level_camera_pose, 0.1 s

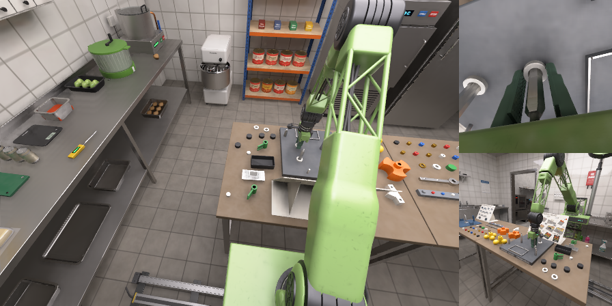R 409 835 756, 0 100 0, 15 0 99, 32. Base. Camera 872, 0 77 64, 100 0 0
R602709439500600500515500599032 B500500500

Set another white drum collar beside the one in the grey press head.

R602709439500600500515500599000
